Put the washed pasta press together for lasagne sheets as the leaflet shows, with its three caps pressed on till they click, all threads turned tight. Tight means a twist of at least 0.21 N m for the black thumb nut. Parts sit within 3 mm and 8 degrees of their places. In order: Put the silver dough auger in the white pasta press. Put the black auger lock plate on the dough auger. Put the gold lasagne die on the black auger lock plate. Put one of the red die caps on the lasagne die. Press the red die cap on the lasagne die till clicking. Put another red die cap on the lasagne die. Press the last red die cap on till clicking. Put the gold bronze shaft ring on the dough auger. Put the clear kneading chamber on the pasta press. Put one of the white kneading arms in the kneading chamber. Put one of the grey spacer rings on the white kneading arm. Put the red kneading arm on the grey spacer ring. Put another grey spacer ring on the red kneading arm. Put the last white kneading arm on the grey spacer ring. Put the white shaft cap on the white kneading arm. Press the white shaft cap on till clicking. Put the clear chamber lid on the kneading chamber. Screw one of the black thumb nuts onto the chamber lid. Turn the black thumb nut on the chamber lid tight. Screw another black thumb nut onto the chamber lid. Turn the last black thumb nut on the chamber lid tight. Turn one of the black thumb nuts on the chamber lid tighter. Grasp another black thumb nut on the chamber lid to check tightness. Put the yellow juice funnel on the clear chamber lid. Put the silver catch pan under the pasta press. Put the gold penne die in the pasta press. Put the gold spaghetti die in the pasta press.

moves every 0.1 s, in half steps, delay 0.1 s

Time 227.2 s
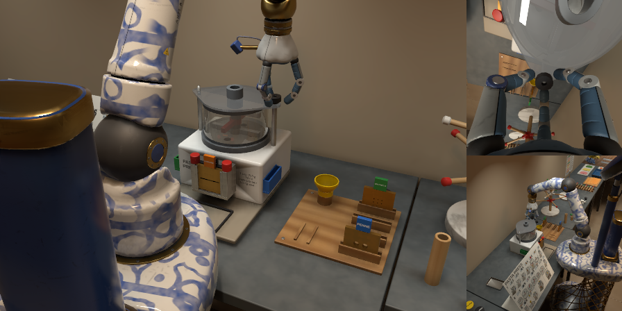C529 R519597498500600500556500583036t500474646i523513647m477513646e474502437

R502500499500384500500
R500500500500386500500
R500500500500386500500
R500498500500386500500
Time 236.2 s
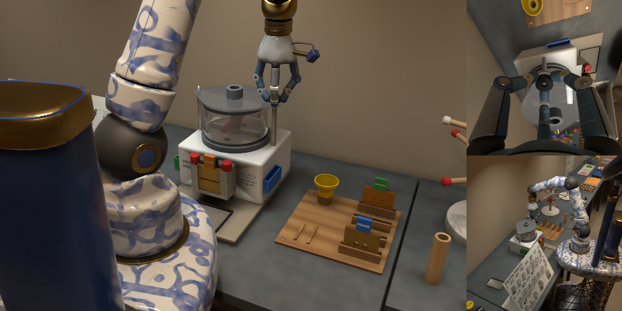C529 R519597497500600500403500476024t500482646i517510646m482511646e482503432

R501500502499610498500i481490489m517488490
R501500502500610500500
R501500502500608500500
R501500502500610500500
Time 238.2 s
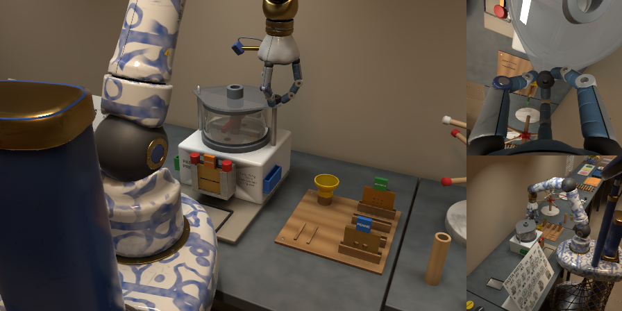C529 R520597497500600500563500578023t500480647i523507646m489510644e474503437

R494500505500522500500t501530481i458487473m519478481
Rt501530481m518483484
R500500503500504500500t501528482i463482473m526490482
Rt501528483i469475474m530497483
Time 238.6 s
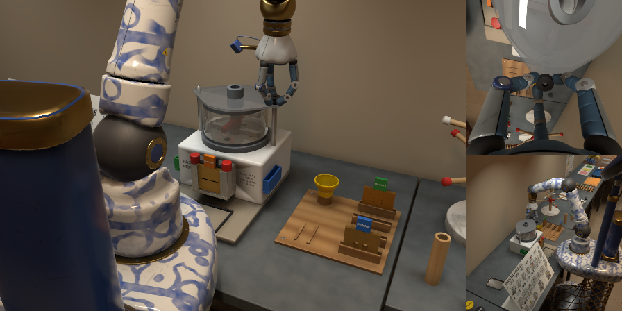C529 R518597498500600500572500569022t500483645i512516645m481495643e473502437

R506498501t501521488i476481482m524496487
Rt500507497i492492496m509499497
R506498501500498500500t500499500i501500500m499500500
Rt500499500m499501500
Rt500500499i501501500m499502500
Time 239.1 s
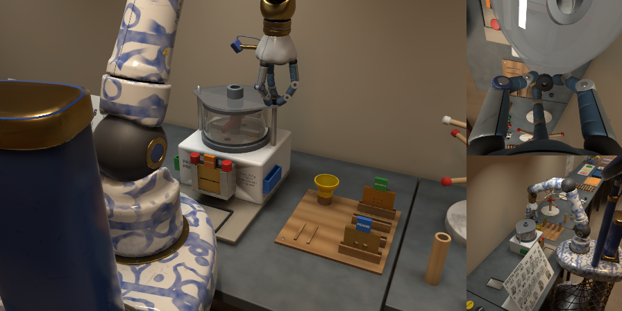C529 R519597498500600500572500569026t500480646i514516646m480495643e474503438

Rt500500499i501501500m499502500
Rt500497499i504502500m496506501
Rt500496500i507500500m497511502
R500500500500494500500t500495501i507497501m498512503
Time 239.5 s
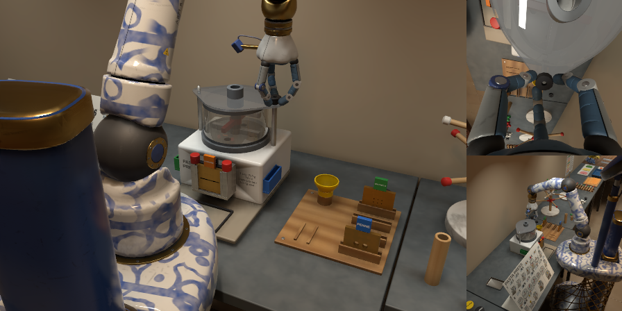C529 R519597498500600500572500569029t500477646i515517646m478498643e474503438

R500500500500458500500t500498501m500510502
R500500500500428500500t500501501i501496501m503505502
R500500500500442500500t500505500i498496500m505501500
R500500500500474500500t500505500i497496500m505499500
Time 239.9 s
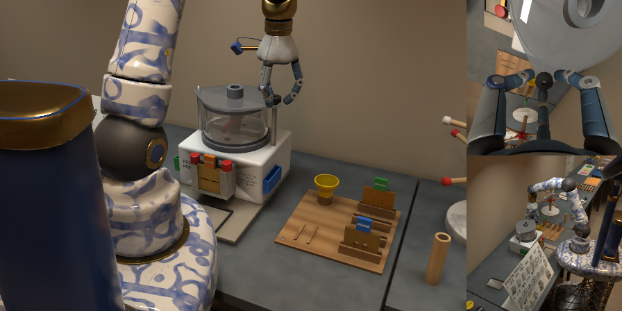C529 R519597498500600500546500589034t500475647i521514646m478511647e475503437

Rt500505500i497497500m505498500
R500500500500504500500t500505500i497498500m504498500
R500500500500512500500t500500499i499499500m501500500
R500502500500520500500t500511495i487492494m513493493
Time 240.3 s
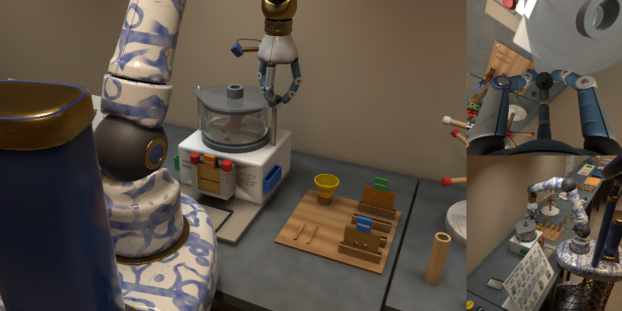C529 R519597498500600500543500590026t500479647i519511647m482510647e475503437

R500502500500524500500t500522488i474485483m526485482
R499500498500528500500t500529483i466481474m533480473
R500500500500528500500i466482474m532480474
R498500501500526500500m531481475
